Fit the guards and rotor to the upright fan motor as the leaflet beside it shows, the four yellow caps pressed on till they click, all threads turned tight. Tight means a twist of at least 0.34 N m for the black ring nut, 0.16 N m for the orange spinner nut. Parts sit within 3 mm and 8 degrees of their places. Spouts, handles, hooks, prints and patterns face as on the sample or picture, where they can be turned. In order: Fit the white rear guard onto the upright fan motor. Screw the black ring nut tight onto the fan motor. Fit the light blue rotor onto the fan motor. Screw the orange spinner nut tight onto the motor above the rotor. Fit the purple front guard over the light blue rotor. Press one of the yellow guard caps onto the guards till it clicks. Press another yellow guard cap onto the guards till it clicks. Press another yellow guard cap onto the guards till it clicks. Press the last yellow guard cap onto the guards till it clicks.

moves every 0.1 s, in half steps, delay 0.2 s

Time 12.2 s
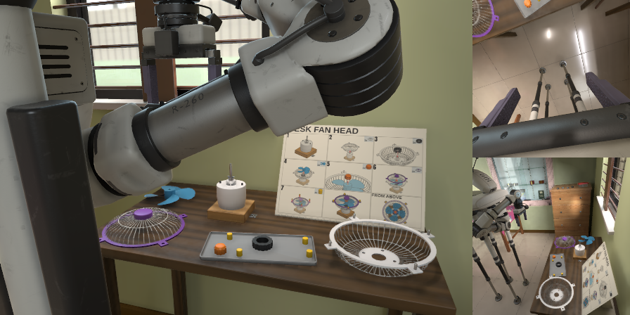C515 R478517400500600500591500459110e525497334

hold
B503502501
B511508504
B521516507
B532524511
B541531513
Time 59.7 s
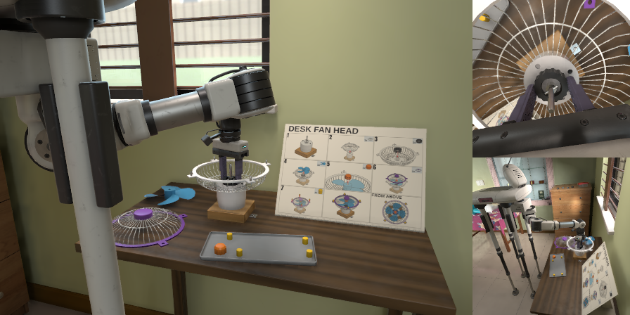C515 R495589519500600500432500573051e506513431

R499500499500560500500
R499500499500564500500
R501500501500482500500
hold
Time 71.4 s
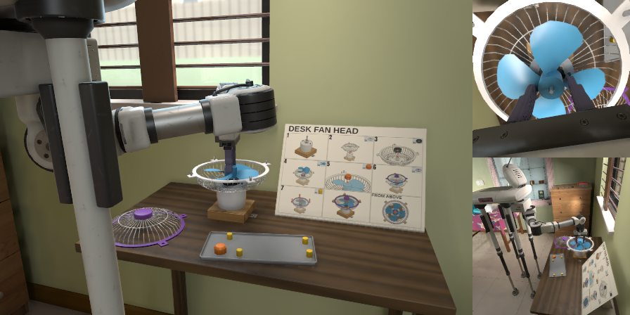C515 R495579519500600500484500401052e508521430

R498454489500494500500
R495436459500486500500
R492438423500476500500
R491466389500468500500
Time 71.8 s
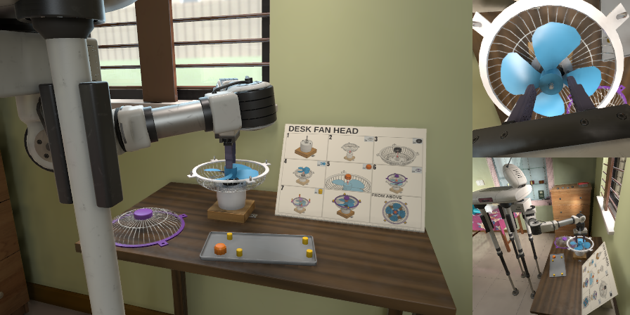C515 R495573517500600500487500401052e508517427

R489500369499464501500
R488524362499462501500
R486534363499460501500
R486546366499460501500
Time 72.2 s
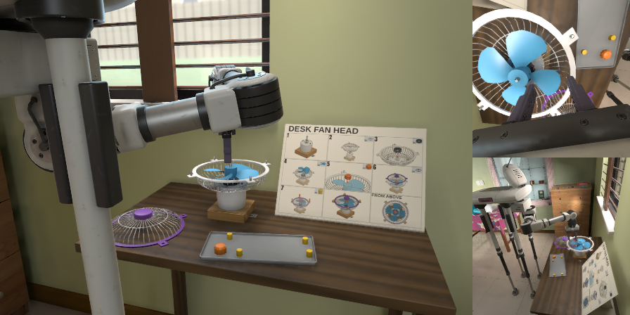C515 R493568495500600501510501400052e508517403

R486558372499460501500
R487576382499460501500
R489590402499462501500
R493604436499464499500
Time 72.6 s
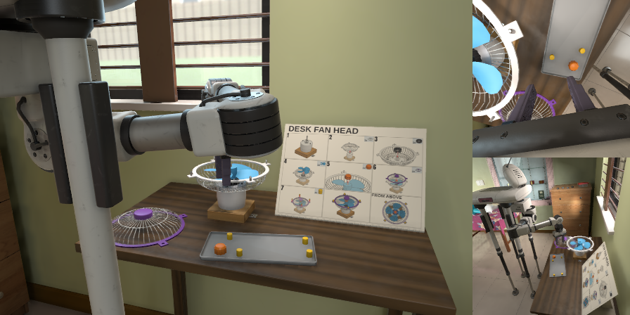C515 R490578468500600501537501407052e502526376

R496604466499470499500
R498582486500482500500e489546485
R499552496499492501500
R500524500
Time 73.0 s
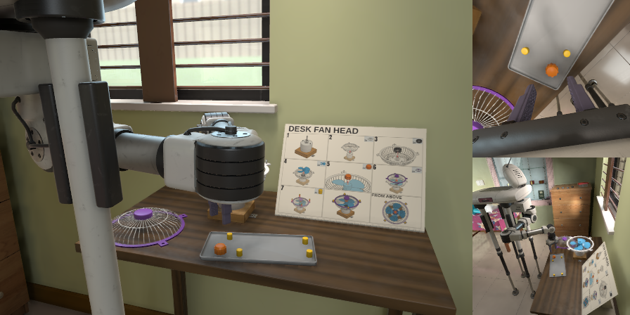C515 R489598456501600500558500418052e497536366

R500506500500500500500
hold
R500498500
R501506501
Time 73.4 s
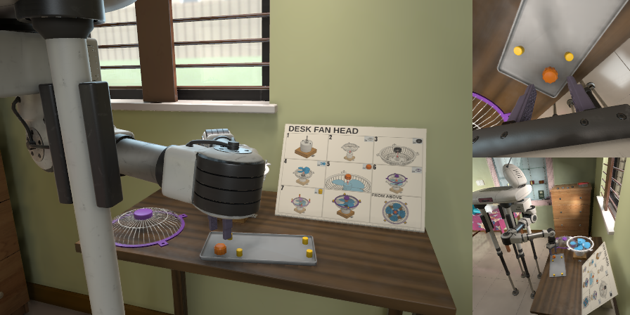C515 R489603456500600500559500419052e497538366

R500522503
R500536503
R499544501
R500542500
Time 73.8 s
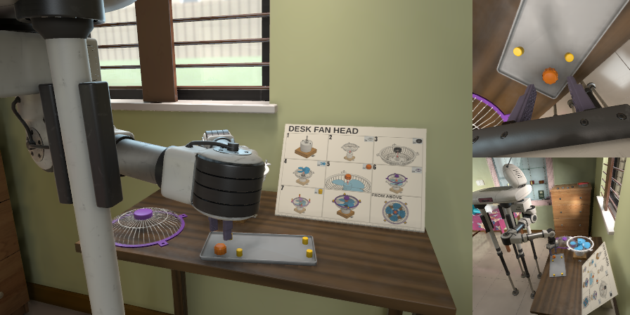C515 R489605456500600500559500419052e497540367

R500534500
R500522500
hold
hold
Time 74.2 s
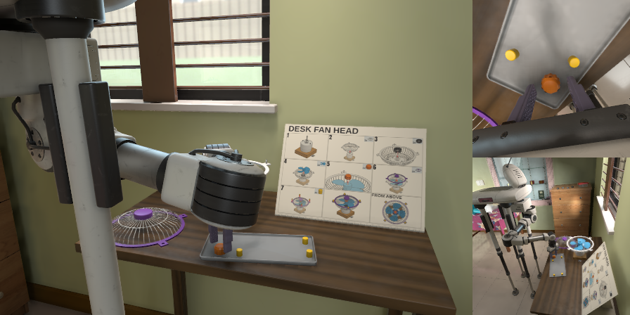C515 R489613456500600500559500419052e497543367

hold
R500500500500500500460
R500500500500500500460
R500500500500500500460
R500500500500500500460
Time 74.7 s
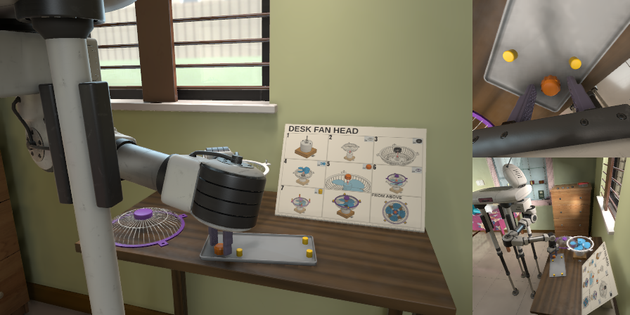C515 R489614456500600500559500419051e497543367

R500500500500500500464
hold
R500492500
R500474500e499496496
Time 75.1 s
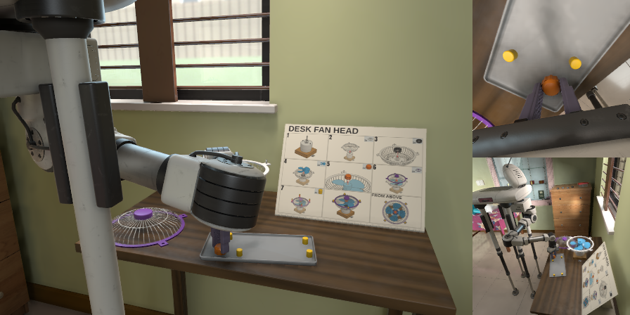C515 R489614456500600500559500419029e497543367

R501446501500494500500
R500414503500484500500
R501388513500474500500
R503374533500464500500
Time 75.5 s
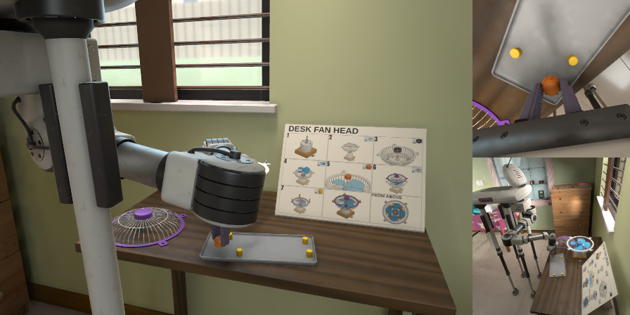C515 R489603457500600500563500422029e497538367

R506378560500458500500e532442568
R510396588500456500500e541456598
R513418612500456500500
R513440629500456500500
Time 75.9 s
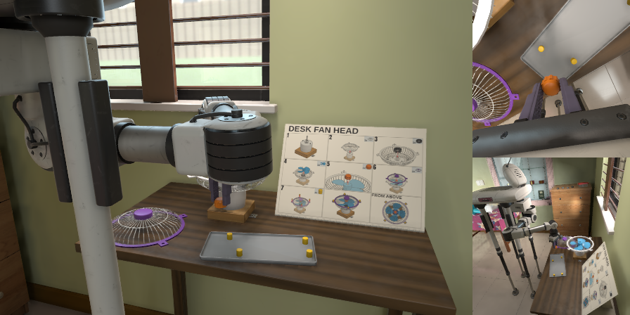C515 R490579467500600500582500442029e503526378

R512454638500456500500
R512468641500456500500
R514478639501456499500
R515488635501460499500
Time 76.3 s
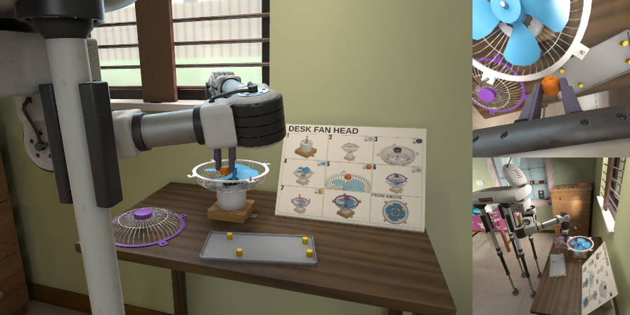C515 R493569494499600500595500470029e509521407

R513500615501468499500
R508518577501480499500
R505526538501490499500
R504520513
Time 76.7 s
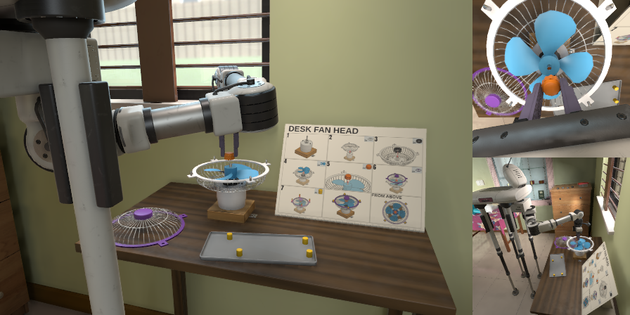C515 R495568517500600500600500493029e508520429

hold
hold
hold
R501508499
R500516500
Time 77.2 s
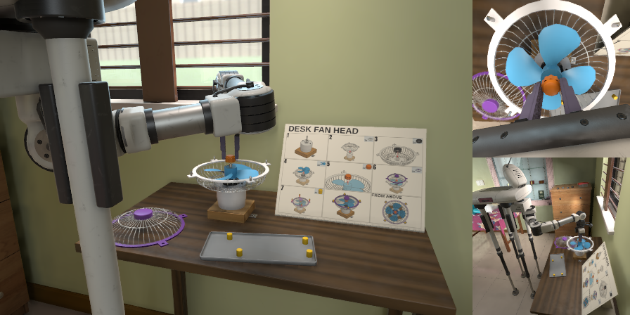C515 R495570519500600500600500494029e508521430

R500518500
R500514500500506500500
R500508500500546500500
R500504500500588500500
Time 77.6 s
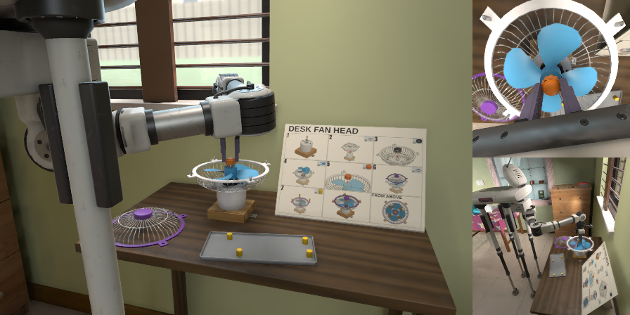C515 R495573519500600500600500494029e508523430

R500504500500612500500
R500504500500616500500
R500502500500618500500
R500502500500618500500
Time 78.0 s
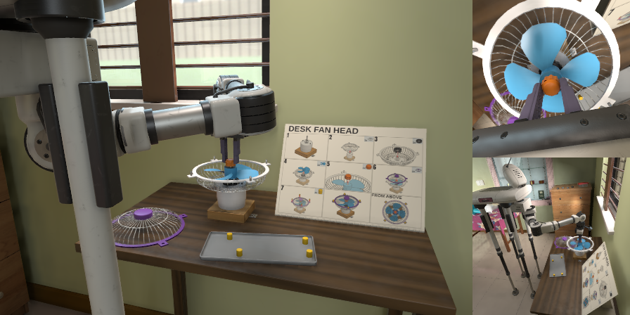C515 R495574519500600500579500438029e508521430

R500502500500618500500
R499502501499616499500
R499502501499616499500
R499502501500616500500
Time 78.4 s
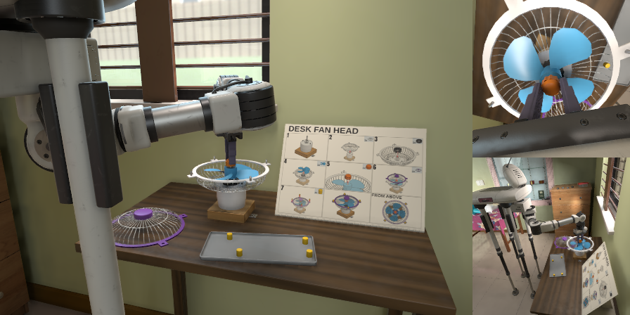C515 R495574519500600500508500400029e508518430

R499504501500618500500
R499504501500618500500e499492501
R499504501500618500500
R500504503500616500500
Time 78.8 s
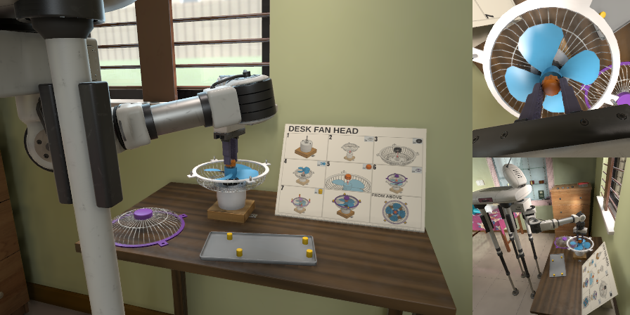C515 R495574519500600500432500427029e507516430

R500504503500616500500
R500504503500616500500
R500504503500618500500
R500504503500618500500
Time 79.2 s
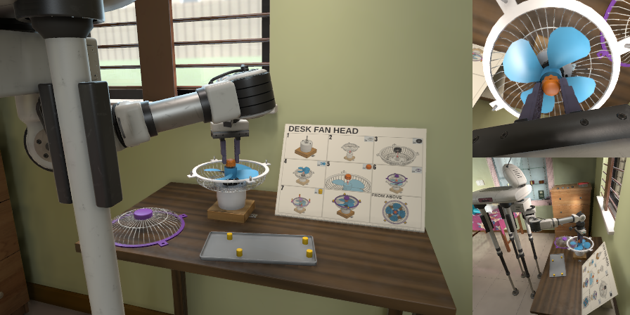C515 R495574519500600500400500500029e507512430

R501504501501618501500
R501502501501616501500
R501502501501616501500
R501502501501618501500
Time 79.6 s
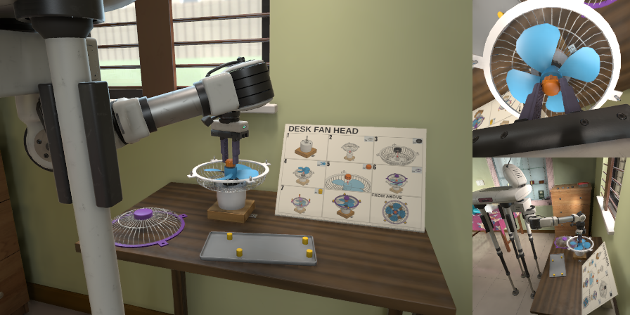C515 R495574519500600500432500573029e505508430

R501502501501618501500
R501502501500618500500
R501504501501616499500e493480501
R501504501501616499500
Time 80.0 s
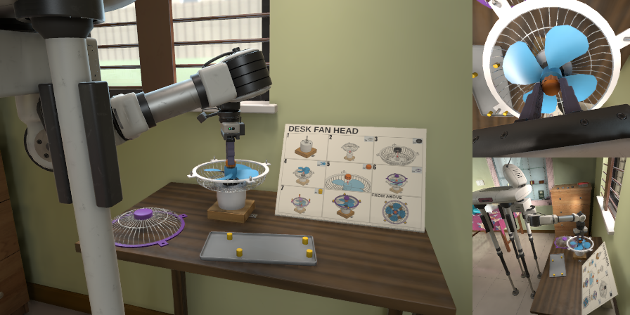C515 R495574519500600500508500600029e504503431

R503504500501618499500
R503502500501610499500
R503502500501572499500
hold
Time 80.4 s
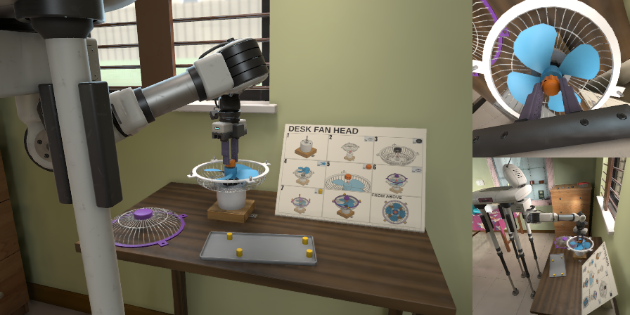C515 R495574519500600500578500562029e502498431

R501502499501506499500
hold
hold
R500500500500500500500
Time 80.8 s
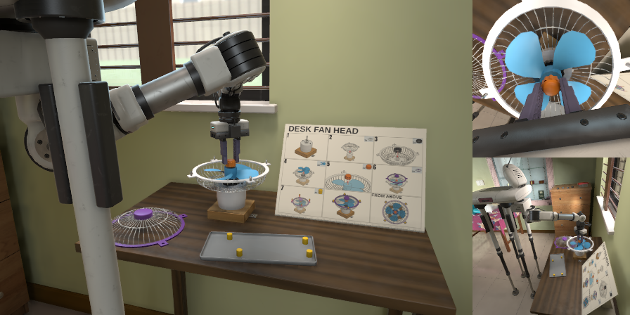C515 R495574519499600500590500543029e501497431

hold
hold
hold
R500500500500500500511
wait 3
R500500500500496500500
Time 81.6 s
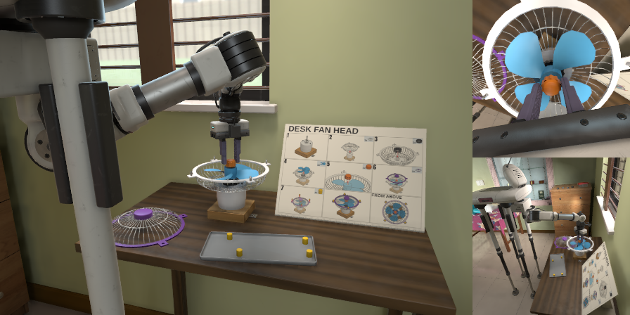C515 R495574519499600500590501543040e501497431

R500500500501458499500
R501502499501412499500
R501502499500382500500
R500502500500374500500
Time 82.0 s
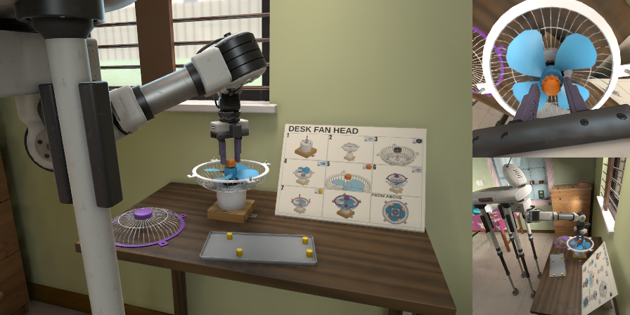C515 R495574519500600501574500567040e502499430

R499500501500374500500
R500500500500374500500
R500500500500374500500
R500500500500374500500
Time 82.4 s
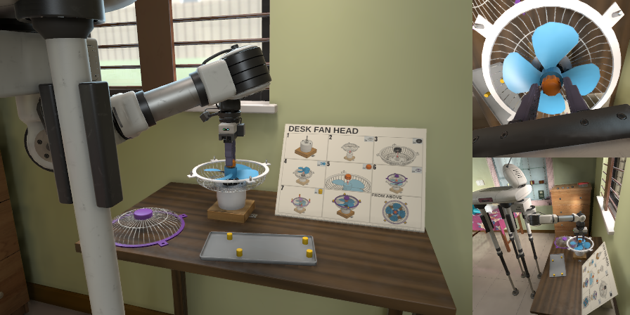C515 R495574519499600500495500600040e505505430

R500500500500374500500
R500500500500376500500
R500500500500376500500
R500500500500374500500
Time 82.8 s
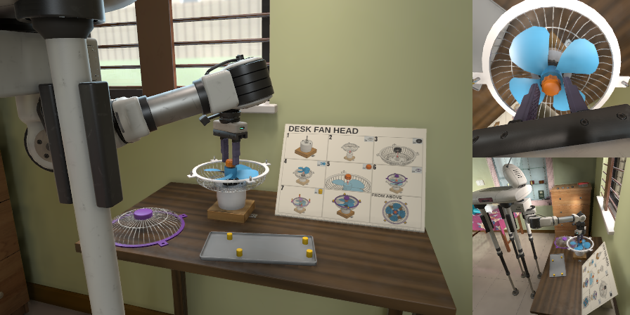C515 R495574519500600500420500560040e506510430

R500500500500374500500
R500500500500374500500
R500500500501374501500
R500500500500374500500
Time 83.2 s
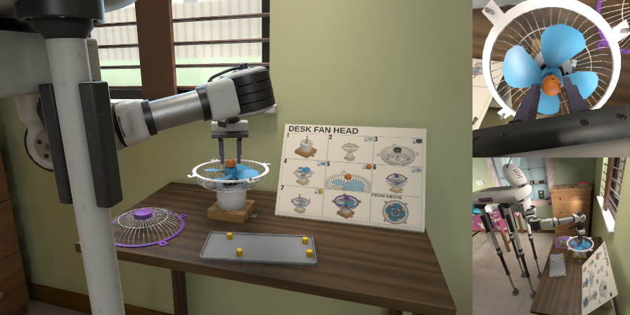C515 R495574519500600500403500476040e507514430

R500500500500374500500
R499500501500374500500
R500500500500374500500
R500500500500374500500
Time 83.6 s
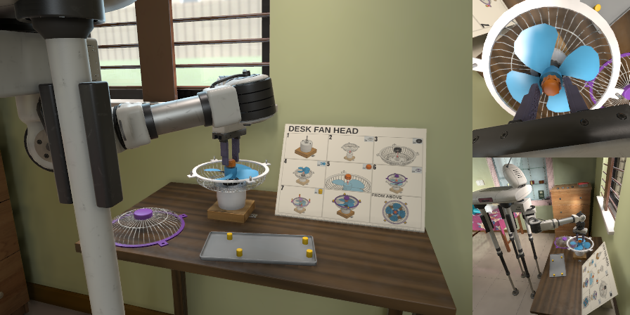C515 R495574519500600500458500409040e507517430

R500500500500374500500
R500500500500374500500
R500500500500374500500
R500500500500376500500
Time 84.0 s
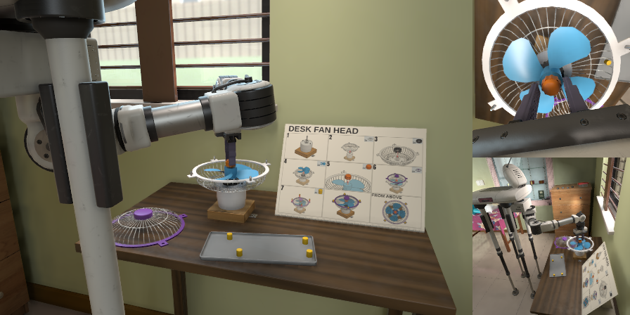C515 R495574519500600500544500410040e508520430

R500500500500376500500e501518504
R500500500500378500500
R500500500500414500500
R500500500500460500500
